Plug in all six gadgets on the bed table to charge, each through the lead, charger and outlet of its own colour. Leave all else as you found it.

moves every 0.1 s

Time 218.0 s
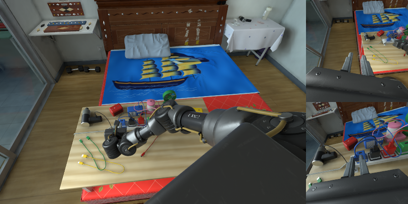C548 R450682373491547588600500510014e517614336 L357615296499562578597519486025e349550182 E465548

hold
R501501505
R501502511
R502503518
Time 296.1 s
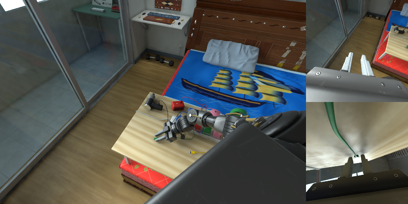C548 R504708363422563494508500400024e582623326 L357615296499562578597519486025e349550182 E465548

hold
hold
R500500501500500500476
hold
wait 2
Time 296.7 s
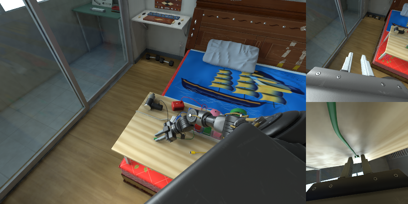C548 R504708363422563494508500400024e582623326 L357615296499562578597519486025e349550182 E465548

hold
hold
hold
hold
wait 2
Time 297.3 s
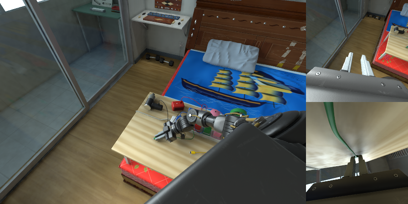C548 R504708364422563494508500400011e582623326 L357615296499562578597519486025e349550182 E465548

R502494499
R506486497501500499500
R512475496502499498500
R518466494503499497500
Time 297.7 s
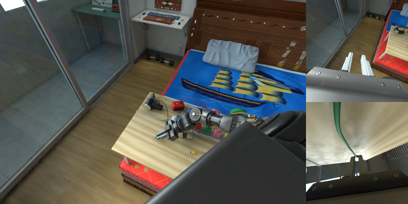C548 R507701362424565495508501400011e588621325 L357615296499562578597519486025e349550182 E465548

R527458495505497493500
R535456495507496490500
R542456498508493486500
R548460499509491484500
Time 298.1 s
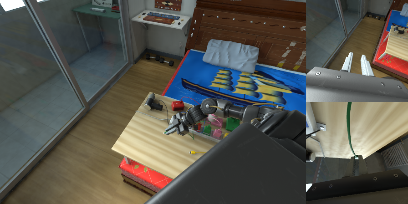C548 R519686361433574497514508401011e606607324 L357615296499562579597519486025e349550182 E465548

R553465501510488481500
R557470502510486479500
R559474504510484478500
R562477505511482477500
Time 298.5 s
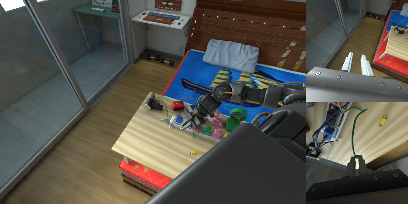C548 R541673361456590499534515407011e617586329 L357615296499562579597519486025e349550182 E465548

R565481507511480477500
R565485507512480477500
R566489509513479478500
R567492510514479478500
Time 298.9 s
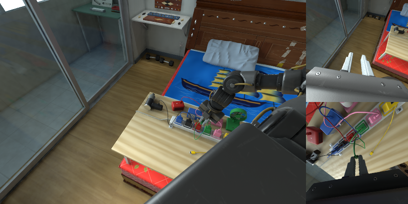C548 R570666365488599508566514426011e622568331 L357615296499562579597519486025e349550182 E465548

R567497511515480479500
R567501511516482480500
R565507511517484481500
R564512511519486482500
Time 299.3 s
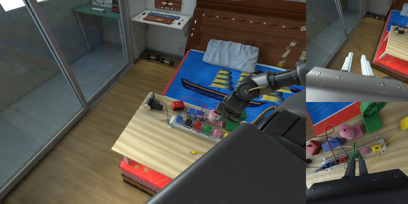C548 R596668369511595529585506447011e624553331 L357615296499562579597519486025e349550182 E465548

R561519510519489484500
R557525510518492487500
R550535507516494489500
R542542504513496491500
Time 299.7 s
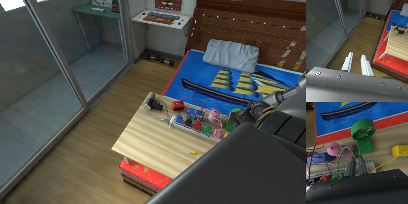C548 R617678372523583551591501458011e626557329 L357615296499562579597519486025e349550182 E465548

R530544500509497494500
R520539499506499497500
R510530498504500499500
R504521498502500499500
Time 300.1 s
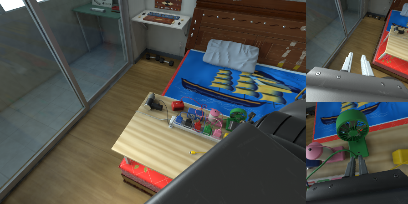C548 R624691372525578557591500459011e627575321 L357615296499562578597519486025e349550182 E465548

R501510499
hold
hold
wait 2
R501502503
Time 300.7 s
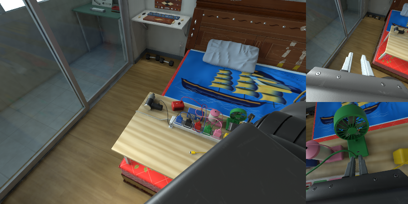C548 R625694372526578557591500460011e627578320 L357615296499562578597519486025e349550182 E465548

R504504506
R507506510
R508507512
R508508511
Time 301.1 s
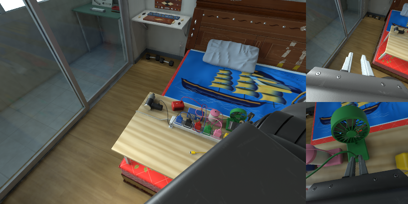C548 R628696376526578558591500460011e626580320 L357615296499562578597519486025e349550182 E465548

R506508509
R503507505
R502505503
R500505501
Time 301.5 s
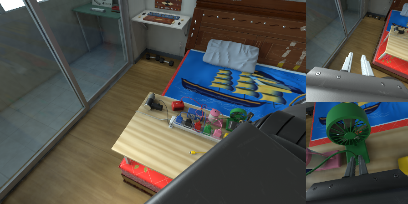C548 R629699378526578557591500460011e625584319 L357615296499562578597519486025e349550182 E465548

R500505500
R499506499
R500506500
hold
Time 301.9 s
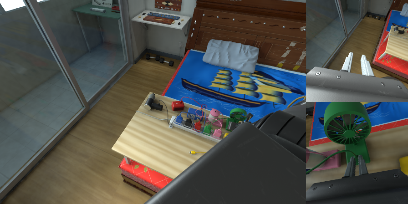C548 R629700378526577558591500460011e625586319 L357615296499562579597519486025e349550183 E465548

R500504500499500501500
hold
hold
hold
R500506500
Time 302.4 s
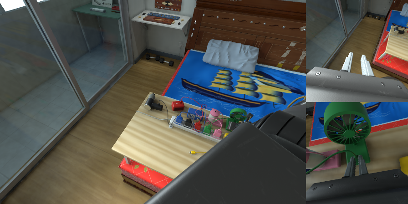C548 R629700378526577558591500459011e625586319 L357615296499562579597519486025e349550183 E465548

R500508500
R500510500
R500510500
R500510500
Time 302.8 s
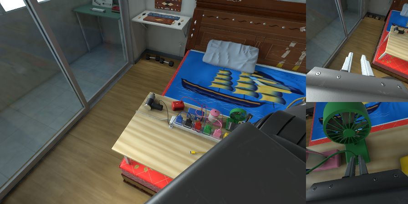C548 R629701379526577558591500459011e625588319 L357615296499562579597519486025e349550183 E465548

hold
hold
hold
R500503500
R500500500
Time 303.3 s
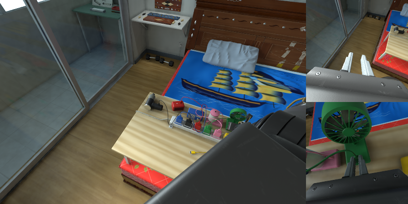C548 R629702378526577558591500459011e625588319 L357615296499562579597519486025e349550183 E465548

hold
R500500500500500500510
hold
hold
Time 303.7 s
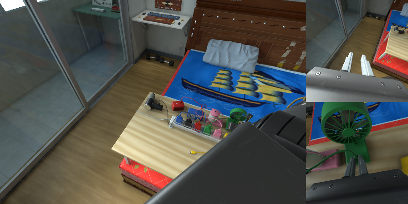C548 R629702378526578558591500459016e625587318 L357615296499562579597519486025e349550183 E465548

hold
R500500500
R499497498
R498493495
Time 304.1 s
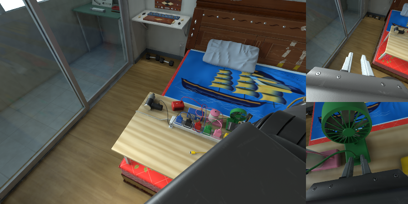C548 R629701377526578558591500459021e625587318 L357615296499562578597519486025e349550182 E465548

R497487492
R496482490
R496477489
R495475490
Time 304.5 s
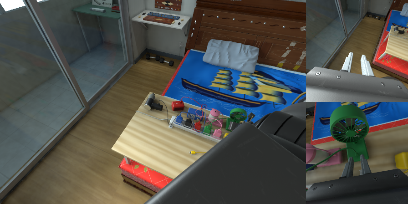C548 R627695374526578558591500459021e627579320 L357615296499562578597519486025e349550182 E465548

R497479492
R498485494
R499493497
hold
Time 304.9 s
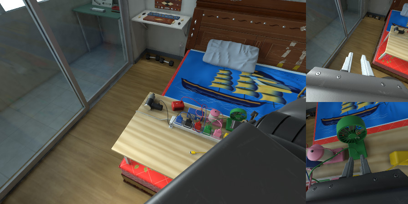C548 R626688371526578558591500459021e628572322 L357615296499562579597519486025e349550182 E465548

hold
hold
hold
R500493496500500501508
R499484491501501502500
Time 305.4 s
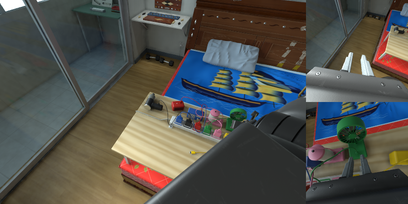C548 R626687371525578558591501459025e628571322 L357615296499562578597519486025e349550182 E465548

R493471483503505506500
R484464477506510512500
R472465475507514520500
R461473475507517526500
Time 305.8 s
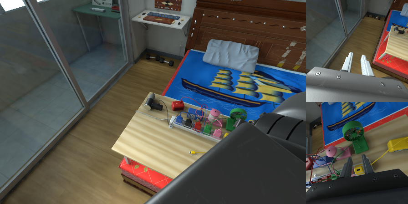C548 R618674362518578560583521448029e627559327 L357615296499562579597519486025e349550182 E465548

R456483479504517531500
R455491481500516533500
R455499484495513534500
R456504484490511534500
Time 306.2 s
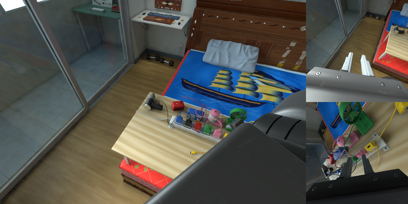C548 R603670356499581559558548434029e627556328 L357615296499562579597519486025e349550182 E465548

R458507485486510533500
R461509486483509531500
R462512486480507530500
R463514486477506529500
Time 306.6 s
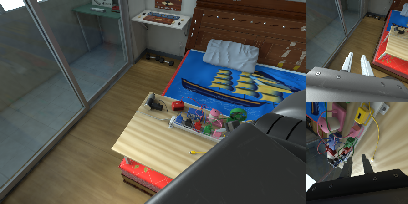C548 R585675349466585540523549416029e627555328 L357615296499562578597519486025e349550182 E465548

R465518486474505527500
R466521486473505525500
R467528486472505524500
R468533486472504521500
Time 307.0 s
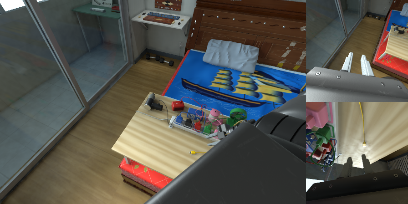C548 R573682344442580517505524403029e628565325 L357615296499562578597519486025e349550182 E465548

R473536488477502516500
R480534491484501510500
R489526494492501505500
R493518496496501502500
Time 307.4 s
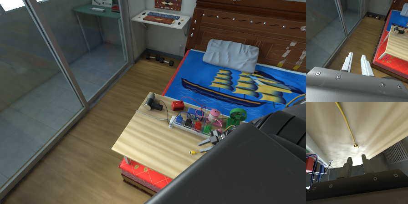C548 R564696340429570500500500400029e625585319 L357615295499562578597519486025e349550182 E465548

R497509498
hold
hold
hold
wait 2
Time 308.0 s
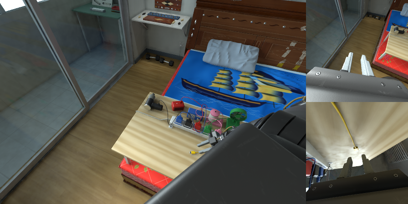C548 R564698340429571500500500400029e624587319 L357615296499562578597519486025e349550182 E465548

R498503500
R496507500
R492512500
R490514500500499500500
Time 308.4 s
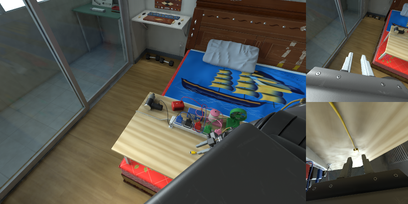C548 R562701340429570500500500400029e623590318 L357615296499562578597519486025e349550182 E465548

R490514500
R492513500
R495511500
R496509500
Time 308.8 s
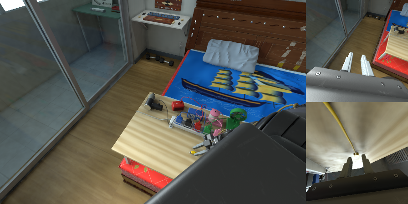C548 R559706340429570499501500400029e620596318 L357615296499562578597519486025e349550182 E465548

R498507500
R499505500
hold
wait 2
R500500499500500500478
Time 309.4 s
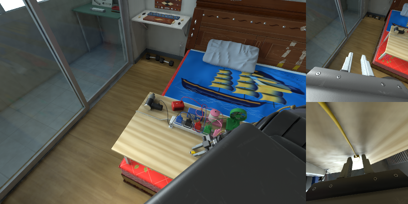C548 R558708340429570499501500400029e619598317 L357615296499562578597519486025e349550182 E465548

hold
R500500500
hold
hold
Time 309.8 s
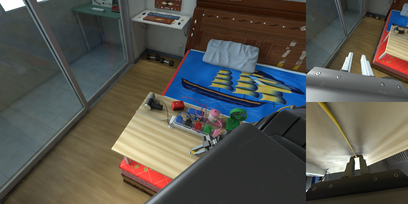C548 R558708340429570499501500400014e619598317 L357615296499562578597519486025e349550182 E465548

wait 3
R503494499
R506488499501500499500
R513478499504498497500
R518470499507496494500
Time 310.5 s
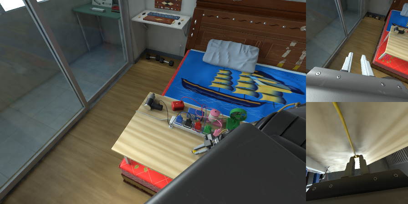C548 R561703340430572500502502400014e622593318 L357615296499562578597519486025e349550182 E465548

R527463499512492489500
R531463499517488485500
R533467499520485482500
R532473500522483480500
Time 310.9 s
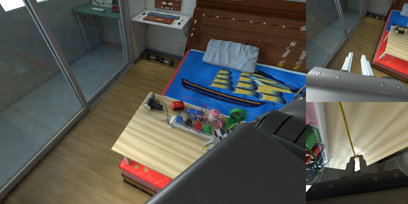C548 R571691340442582506515518403014e627571323 L357615296499562579597519486025e349550182 E465548

R529479501521483479500
R528482502521483479500
R528484502521484478500
R528487503521484478500
